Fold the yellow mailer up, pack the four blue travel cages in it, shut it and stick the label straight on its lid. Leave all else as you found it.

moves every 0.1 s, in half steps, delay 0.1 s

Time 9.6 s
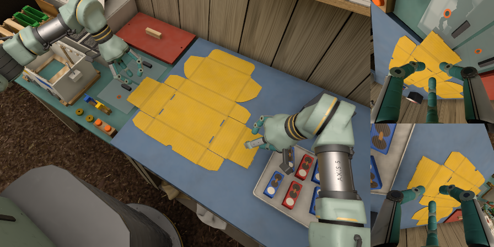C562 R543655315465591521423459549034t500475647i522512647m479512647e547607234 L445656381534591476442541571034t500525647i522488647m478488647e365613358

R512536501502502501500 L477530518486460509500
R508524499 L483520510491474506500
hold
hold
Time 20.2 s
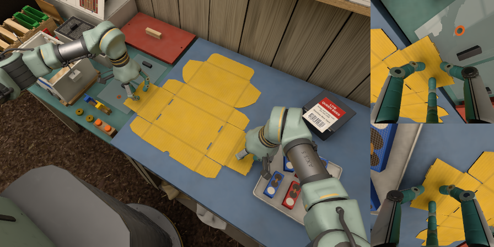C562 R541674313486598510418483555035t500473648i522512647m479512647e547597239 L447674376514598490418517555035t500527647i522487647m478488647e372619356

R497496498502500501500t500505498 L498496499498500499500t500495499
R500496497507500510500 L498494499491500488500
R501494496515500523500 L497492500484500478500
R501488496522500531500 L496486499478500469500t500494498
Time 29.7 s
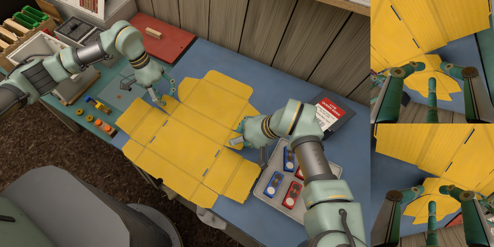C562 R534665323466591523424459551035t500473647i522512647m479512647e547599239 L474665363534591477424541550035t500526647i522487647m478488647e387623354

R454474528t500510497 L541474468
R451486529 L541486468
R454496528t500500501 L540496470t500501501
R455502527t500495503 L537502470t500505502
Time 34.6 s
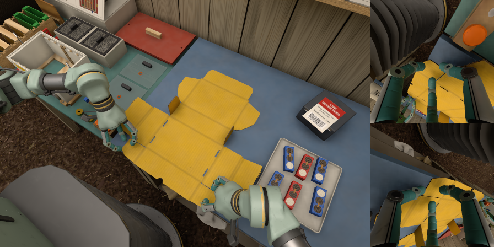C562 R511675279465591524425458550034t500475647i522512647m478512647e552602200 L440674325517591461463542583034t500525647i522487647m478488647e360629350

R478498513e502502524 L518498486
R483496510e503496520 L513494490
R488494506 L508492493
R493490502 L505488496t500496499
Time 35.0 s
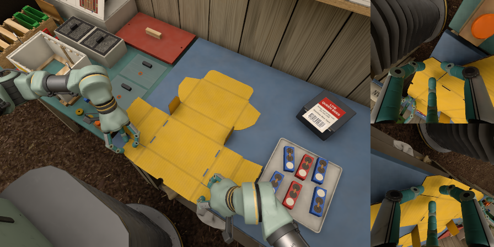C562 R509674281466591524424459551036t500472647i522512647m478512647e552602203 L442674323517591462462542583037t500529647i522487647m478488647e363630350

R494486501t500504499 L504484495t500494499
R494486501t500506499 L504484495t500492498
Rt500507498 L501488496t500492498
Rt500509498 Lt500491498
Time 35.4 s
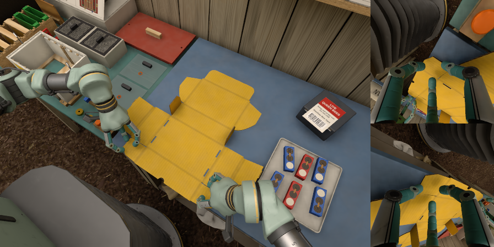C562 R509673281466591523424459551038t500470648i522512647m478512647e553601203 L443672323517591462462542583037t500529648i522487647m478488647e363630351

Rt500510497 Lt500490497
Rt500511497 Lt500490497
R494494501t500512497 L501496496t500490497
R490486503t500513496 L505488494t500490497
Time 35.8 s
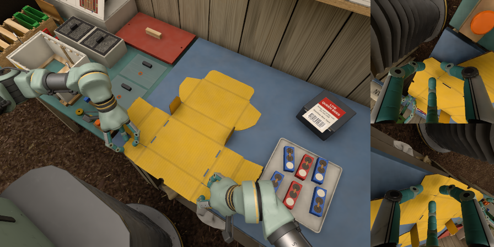C562 R509672281466591523424459551037t500470648i522512647m478512647e553601203 L443672323517591462462542583036t500528647i522487647m478488647e363629351

R489476504502500501500t500513496 L507476490t500490497
R481466509t500513496 L512466487t500489496
R476460512t500514495 L517460483
R470458517t500515495 L525460479t500488496
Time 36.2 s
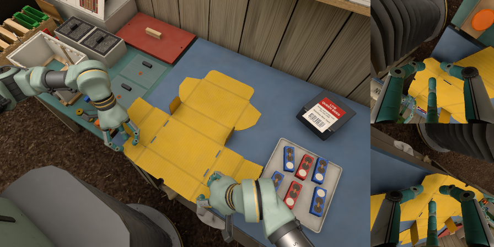C562 R508669281466591523424459551037t500471648i522512647m478512647e553600203 L443668323516591462462541583035t500527647i522487647m478488647e364628352

R463460523t500516494 L531460475
R457466525t500516495 L536468472
R453476530t500515495 L537476467
R451488529t500507499 L538488469t500498500
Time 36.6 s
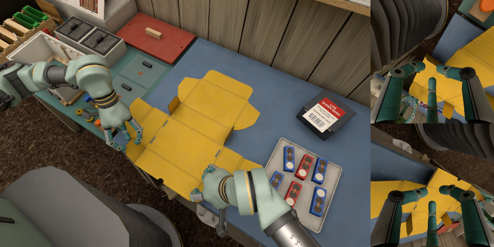C562 R504661284467591523424459551028t500485642i522512647m478512647e553597207 L448661320517591463463541583028t500517643i522487647m478488647e370625354

R455492527t500498502 L537492467t500502502
R457498525t500493504 L538500469t500506503
R459504525t500490505 L537506467t500508504
R459514525t500488505 L535516469t500510504
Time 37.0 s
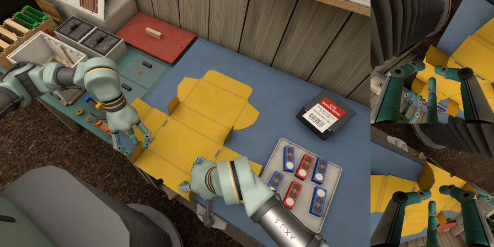C562 R496660289466591524424458551025t500489642i522512647m478512647e553598214 L455660315517591462463542583027t500514643i522487647m478488647e378626353

R461520523t500486506 L534522471t500513505
R463526523t500484506e490516547 L533528472t500515506
R465530521t500481506 L529532474t500517506
R469534519t500480506 L527536477
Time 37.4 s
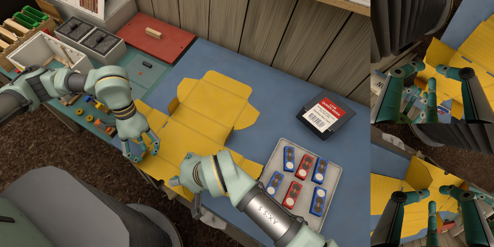C562 R490663293465591524425458550030t500481645i522512647m478512647e551600222 L461663310517591461463542583033t500523647i522487647m478488647e386628352

R475532517t500485504 L523532482t500500499i501502500
R479530512 L517532483t500496499
R483528510t500497500 L511532488t500495499
R485524507t500501499 L509526492t500496499
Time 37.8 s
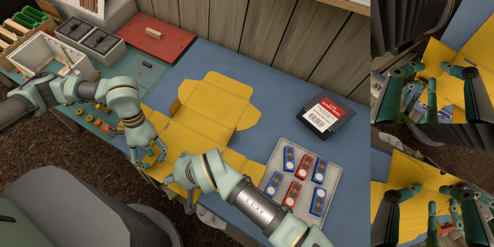C562 R486669296465591524425458551041t500465649i522512647m478512647e550604228 L466669308517591461463542583036t500527647i522487647m478488647e390632349

R489520504t500504499 L505520494
Rt500505499 L504512495
R494510501t500504500
hold
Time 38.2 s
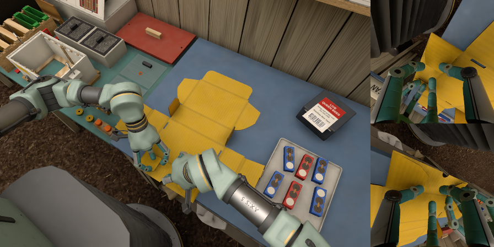C562 R485671297466591524425458551036t500473647i522512647m478512647e549606230 L467672307517591461463542583033t500524646i522487647m478488647e390634348

Rt500501501
Lt500501500
Rt500496501i502501500m497501500
R497480500t500485501i509506500m490506500 L497478500
R500452497t500473500i516510500m483510500 L495454504
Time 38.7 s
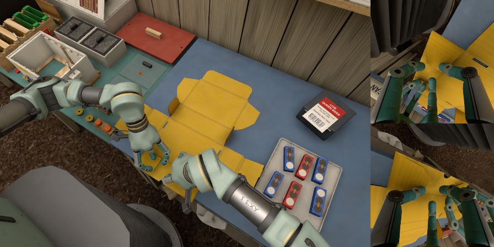C562 R485672297466591524425458551034t500476646i522513647m478513647e549606230 L467672307517591461463542583034t500524646i522487647m478488647e391634347

R511414496502504507500t500471500i515509500 L497424515501502498500t500501501
R526390492505510516500t500479498 L499406524504504495500e513448522
R556384494507518528500t500494499 L518404540508512489500
R587390500507522535500t500506500 L539416551511520481500
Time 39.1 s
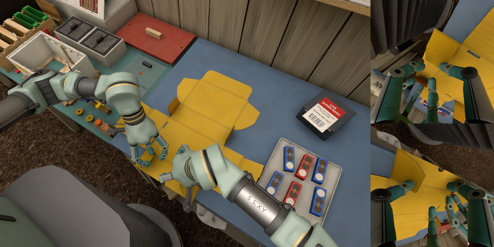C562 R486661297463589525427455552077t500447646i537522647m463522647e550601226 L467662309518591462464542583034t500525647i522487647m478488647e392629350

R620416516509526539500t500510501 L568454553516526475500
R638448532510526540500 L590496544519528471500
R645482550510526540500 L597538524519528471500
R644504564510526540500 L595560506519528471500
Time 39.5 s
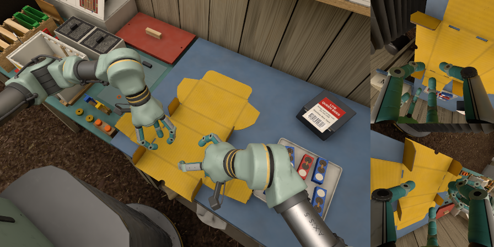C562 R504645299449579535446439558075t500454647i539523647m461522647e553598211 L476653317524591467481538590034t500525647i522487647m478488647e397621352

R633518579510526540500 L579574491519528471500
R623528589510526540500 L559576481519528471500
R606534596510526537500 L537568480515522476500
R590536596508524533500 L520552483510516483500
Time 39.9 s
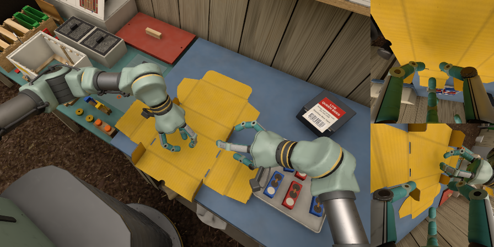C562 R527647312438563547472426561074t500455647i539523647m461522647e552605215 L492664318533590471502530595034t500525647i522487647m478488647e404626348

R570536594507522530500 L508536489507508490500
R551536585507520528500 L500520493504504495500
R535534578508520526500
R521532570507518525500
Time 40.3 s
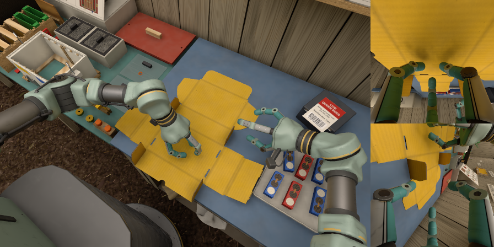C562 R542653329434547558495420560074t500455647i539523647m461522647e546613233 L495672316538588473511524596034t500525647i522487647m478488647e404632345

R508530560506516522500
R496526549504514518500
R490516530502510511500
hold
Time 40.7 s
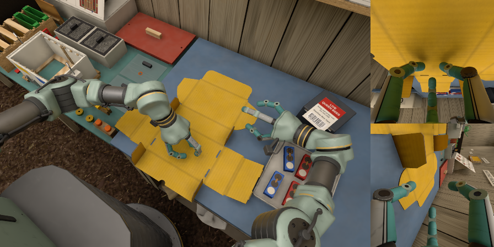C562 R545659340434536566512418556074t500455647i539523647m461522647e535617253 L495672315538588473512524596034t500525647i522487647m478488647e404632345

hold
hold
hold
hold
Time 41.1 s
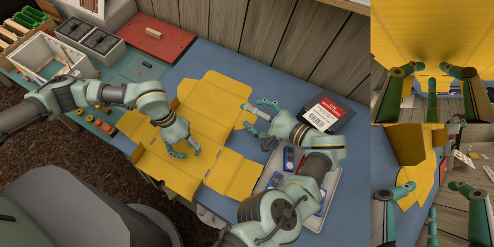C562 R544660342435534567515419556074t500455647i539523647m461522647e531618258 L495672315538588473512524596034t500525647i522487647m478488647e404632345

hold
R474500505500498500500 L501506496501498498500
R457504515500496500500e494512501 L503514492501496498500
R446506520e504516488 L503520490
R453502513501498498500e517518470 L501518496500496500500
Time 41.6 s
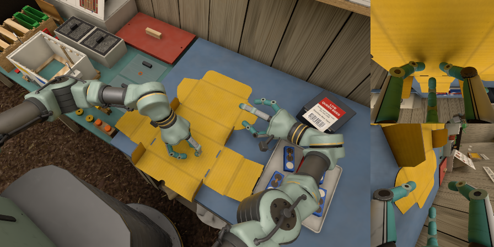C562 R542661344434534567515419556074t500455647i539523647m461522647e531618259 L495673315539588474511524597034t500525647i522487647m478488647e404633344

R465502497 L500516497
R473504485 L498516496t500501500
R481506479500500500500
R484506478 L496514495
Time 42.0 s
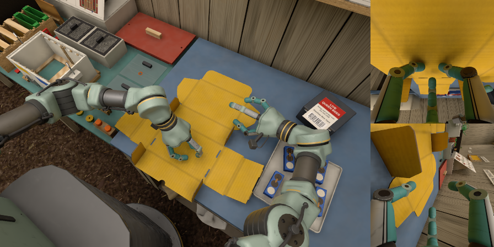C562 R536662345433534566514418556074t500455647i539523647m461522647e535621251 L496675315540588475509523597032t500523646i521487646m478488647e404634344

R484500481501498498500 Lt500503502
R484494481505496494500 Li502501501
R480484480511490488500 Lt500504502i502502501
R478478476515486483500 Lt500506502i503502501
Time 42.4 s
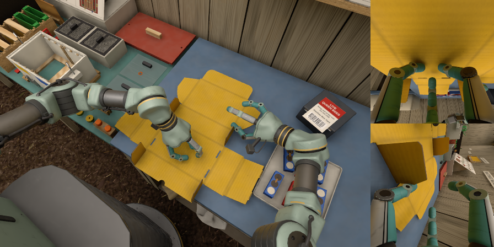C562 R534662342433534566512418555072t500457646i539523647m461522647e538623245 L496675315540588475509523597031t500522645i520486646m478488647e404634343

R475470474521482478500t500496500 Lt500507503i503503502
R473468470522480477500 Lt500508503i504503502
R468466466525478473500 Lt500509503
R466468462526476472500t500496501 Li505503502
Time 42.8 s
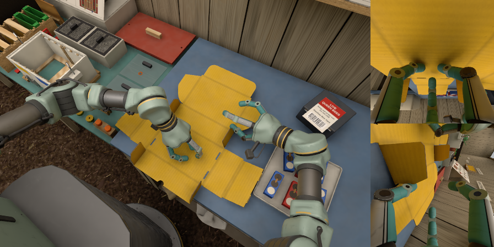C562 R530658338432535564498411546073t500456646i539523647m461522647e541622238 L496675314540588475509523597030t500521645i520486646m478488647e404634343

R462472457527474470500 Lt500510504
R462476454529474471500 Lt500511504i506503502
R460482450529472471500t500497500 Lt500512504
R459488448529472471500 Li507504502
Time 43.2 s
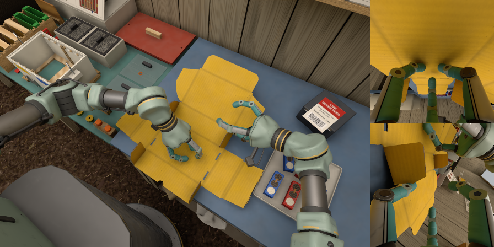C562 R525653332429537560476407529073t500456647i539523647m461522647e544620230 L496675314540588474510524597031t500521645i520487646m478488647e404634343

R460494446530472473500t500496500 Lt500513504
R460500446530472473500t500495500 Lt500514504
R462506447529474474500 Li508503501
R464512448528474476500t500494500 Lt500514504
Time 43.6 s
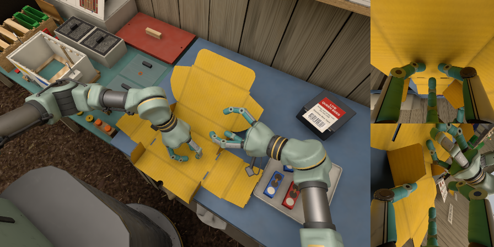C562 R519651324427538556457410506072t500457646i539523647m461522647e546620222 L496675314540588475510524597031t500522646i520488647m478488647e404634343

R467518451528474476500t500493501 Lt500515504
R470522453527476477500t500492501 Li508502502
R475524459524478481500t500491501 Lt500516504i508502502
R479526467519482484500t500490501 Li509502502
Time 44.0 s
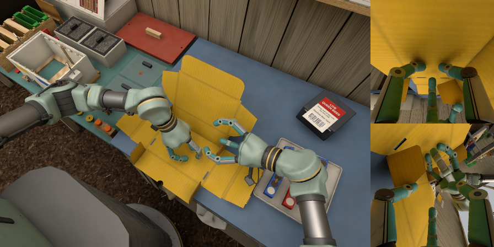C562 R514652315425540552445418483071t500459646i539523647m461522647e547621215 L496675314540588475509523597032t500523646i521488646m478488647e404634343

R485524479512488491500t500489501 Lt500516504
R493522490506492495500t500488501 Li509501502
R498518499t500487501
Rt500486501 Li509500502
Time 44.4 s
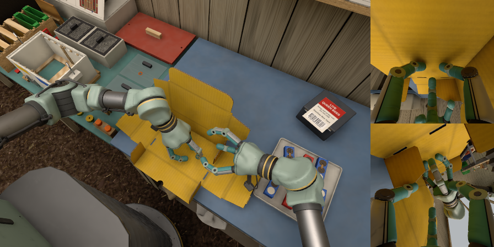C562 R511654310423540550441425470071t500460646i539523647m461522647e547622212 L496675314540588475510523597033t500524646i521489646m478488647e404634343

Rt500484501
Rt500483501
Rt500482501 Li509499502
Rt500481501 L496512505t500519503i513497502m496498500
Rt500479501 L488494503t500526503i519493502m491495500
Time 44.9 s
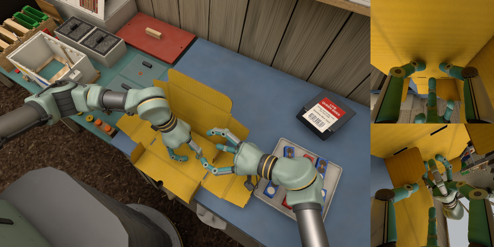C562 R511654310423540550441426469070t500460646i539523647m461522647e547622213 L496675314540588475510523597033t500525646i521489646m478488647e404634343

L478474499502502501500t500528502i520492501
Rt500477501 L463456483507508500500t500524501i518492501
Rt500476501 L457444461515516496500t500512499i507495500
Rt500475501 L452446437524524495500t500490499i494500499
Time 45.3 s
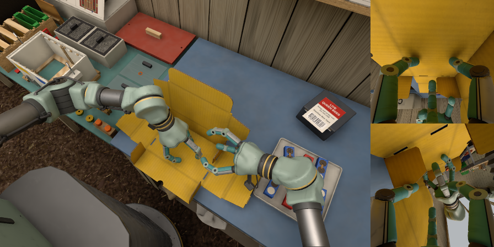C562 R512654311423540549441425469070t500460646i539523647m461522647e547622213 L493672313539589476511522597069t500550648i539482648m470483647e403632345

Rt500474501 L451460422528528493500t500483499i490502499
Rt500474500 L454478414529530494500t500484499i491502499
L459494410529530494500i495501500
Rt500474499 L468512412531530495500i497501500
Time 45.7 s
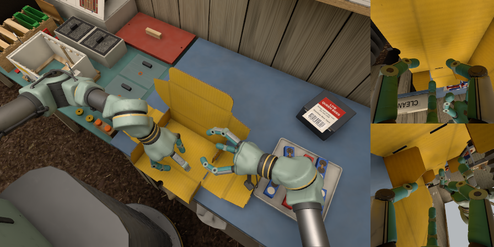C562 R511654311423540550441426469072t500458647i539523647m461522647e547622212 L485664302540590483525507596058t500538647i533482647m470483647e404627347

L476526415532530494500
Rt500473499 L489538430530530493500e560478480
R502520501 L498540449529528494500e556470484
L502528474521520495500e539470491
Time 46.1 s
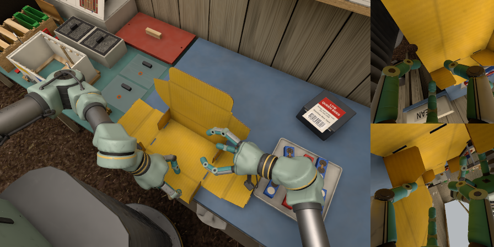C562 R511654311423540550441426468072t500457647i539523647m461522647e547622212 L481668287541591493542488590054t500535647i530483647m470483647e413625345

Rt500474498 L501514488e519488494
Le503498500
hold
hold
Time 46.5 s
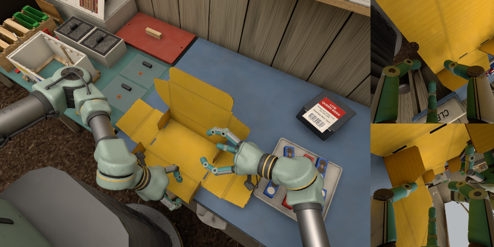C562 R511654311423540550441426468072t500457646i539523647m461522647e547622212 L481672284542591498549479584054t500535647i530483647m470483647e418621343

Rt500473499
hold
L499500502
L500500503
Rt500473500
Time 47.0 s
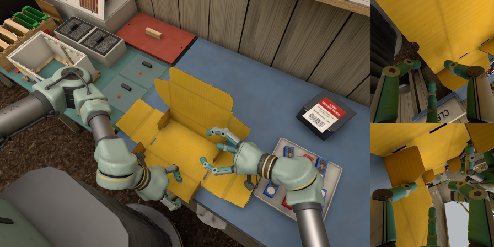C562 R511654311423540550441426468073t500457645i539523647m461522647e547622212 L481672284542591498549479584054t500535647i530483647m470483647e418621343

hold
L499500502
hold
Rt500474500
L496510499500502500500
L491530498500506500500
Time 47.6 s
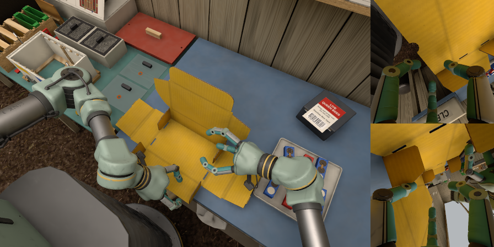C562 R511654311423540550441426468073t500456646i539523647m461522647e547622212 L481672284542591498549479584054t500535647i530483647m470483647e418621343

L490538503500508500500e480518503
L499528512
L509510519
L510498517
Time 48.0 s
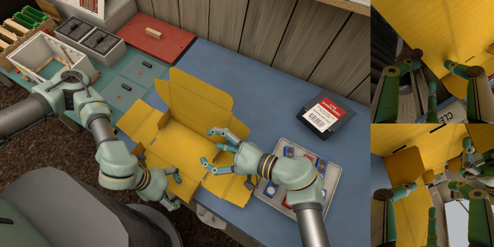C562 R511654311423540550441426468073t500456646i539523647m461522647e547622212 L480677284542591497552479583054t500535647i530483647m470483647e415624344

L507488510500498500500
L504476508500492500500
Rt500474499 L504466508499486502500
L504460511499484502500
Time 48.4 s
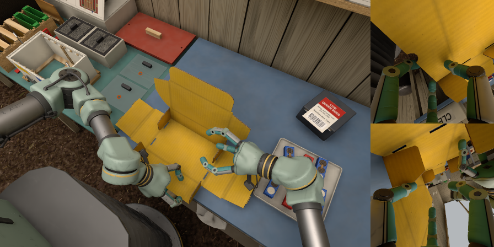C562 R511654311423540550441426468073t500457646i539523647m461522647e547622212 L482676286542591497551479583055t500535647i531482647m470483647e415623344

L507460515497478500500e514470505
L507462520496470502500e518458506
L511464526493460502500i498503499e520450507
L513466532491456506500e520444507
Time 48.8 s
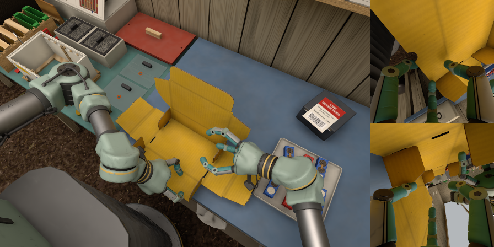C562 R511654311423540550441426468073t500456646i539523647m461522647e547622212 L483670289542591501541480589056t500535647i532480647m470483647e417618345

Rt500475500 L515470536488454506500i496505499e510460507
L518474540486454505500i495507499e500478507
L518476543484454505500i493508498
Rt500476499 L517480545481454506500i492508498
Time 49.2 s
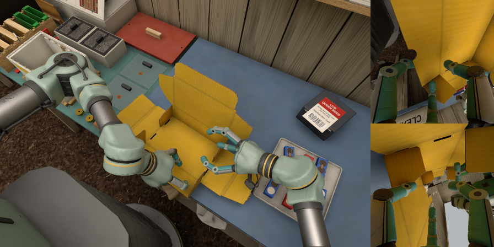C562 R512653311423540550440427468074t500455646i539523647m461522647e547622213 L485665294537593505517488598058t500535647i535478647m470483647e419611346

Rt500477499 L518486546477454508500i490508498
Rt500478499 L517492547472454507500i489507498
L516496546472458507500i488507498
L517498547475460504500i487506498
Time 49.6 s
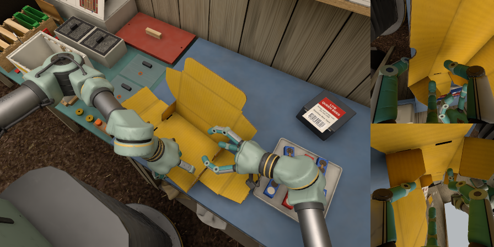C562 R512653311424541551439427467074t500455646i539523647m461522647e547621212 L487663301532595503490500600058t500535647i536482647m470483647e417612347

Rt500479500 L516500539480470503500i486506497
Li485505497
Rt500480500 Li484505497
Li483505497
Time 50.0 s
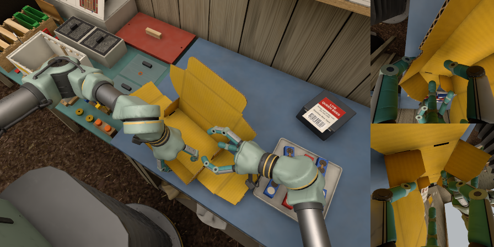C562 R512653311424541550439427468074t500455646i539523647m461522647e547621212 L488663307529595496472512595057t500535647i536484647m470483647e414616348

Li482504496
Rt500481500 Li482504496
Li482503496
Li483502496
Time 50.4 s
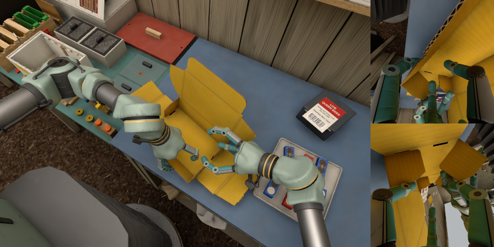C562 R512653311424541550440427468074t500455646i539523647m461522647e547622212 L489663307529596496471513595055t500535647i533486647m470483647e413616348

Rt500481501 Li483501496
Rt500481501 Li484500496
Li485499497
Rt500481501 Li486499497
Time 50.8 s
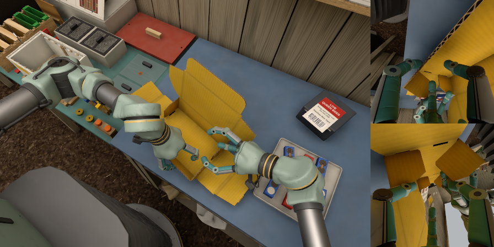C562 R512653311424541550440427468073t500456646i539523647m461522647e547622212 L489663307529595496471513595053t500535647i529486646m470483647e413616348

Li487499497
Li488499497
hold
L505498504500498497500i489500498
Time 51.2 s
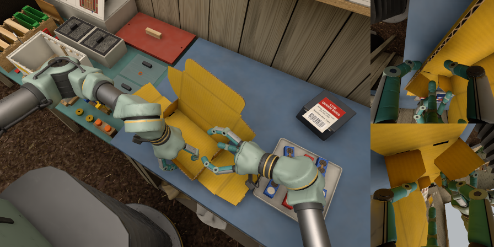C562 R512654311424541550440427468073t500457646i539523647m461522647e547622212 L489663307529595496471513595052t500535647i528483646m470483647e413616348

L502506504495494494500i490500498
L498518506488490486500i491500498
L495530506480488480500
Rt500481500 L494536508478486476500
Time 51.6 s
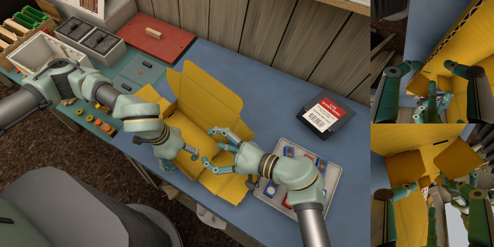C562 R512654311424541550440427468073t500457646i539523647m461522647e547622212 L489664307532595495469516594053t500535647i528482647m470483647e411618348

R497520500495500504500t500481500 L500526510477486478500i491500498
L505508514478486479500i492500498
L512496514481488481500i493500498
L515490516485490484500
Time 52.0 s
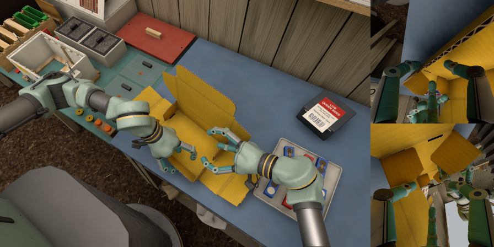C562 R512654311424541550440426469074t500455647i539523647m461522647e547622212 L488669308544589485465532588053t500535647i528482647m470483647e401630347

Rt500483500 L518492516i492501498
L520492517495496494500
hold
Rt500484500 L510494507i489500498
